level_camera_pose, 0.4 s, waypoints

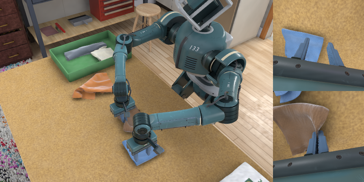R -54 963 815, 5 100 3, -86 6 -50, 3. L 29 907 577, 3 100 2, -86 3 -51, 46. Base. Camera 999, 0 69 73, 100 -1 0
R486741454505600503414506450003 L507727394503600502414503449046 B500500500

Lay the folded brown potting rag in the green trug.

R485731460505600504414506450002
